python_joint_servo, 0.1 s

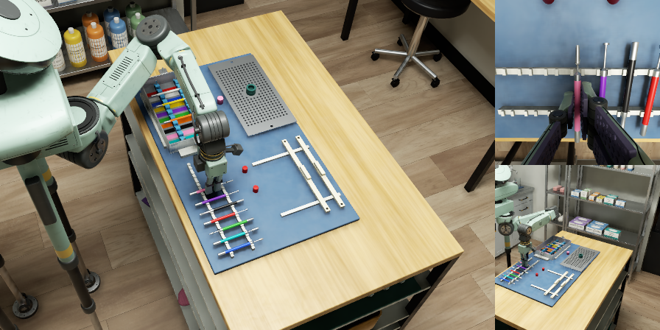R joints -40 108 77 130 -112 -88 88, 528 -170 49, 0 0 -100, 0 -100 0, 6. Torso joints 618. Base. Camera 186 -983 1289, 30 54 -79, 91 -41 6
arm.servo_j([-0.693, 1.881, 1.343, 2.277, -1.951, -1.538, 1.530])
arm.gripper.move(0.006)
torso.move(0.618)
base.move(0.000, 0.000, 0.000)

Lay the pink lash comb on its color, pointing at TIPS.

arm.servo_j([-0.743, 1.910, 1.242, 2.246, -2.036, -1.602, 1.576])
arm.gripper.move(0.000)
